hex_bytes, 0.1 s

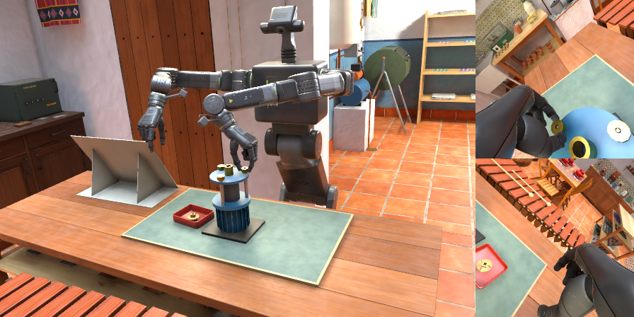R -322 403 1350, 0 100 0, -33 0 -94, 40, tips 15 9 125, 15 84 126, 6 43 74, -10 40 66, -22 39 59. L -10 448 1179, 0 100 0, -88 0 47, 9, tips 15 -30 124, 16 -63 125, 6 -44 72, -10 -41 64, -21 -39 58. Base. Camera 1519, -2 33 94, 100 7 0

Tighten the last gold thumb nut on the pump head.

7FB7FE8018008008009768008008008008008008008008008008008008008008008008008007FF7FEA54FFF8008008008008008008017FF7F08008007F0800800800800800800
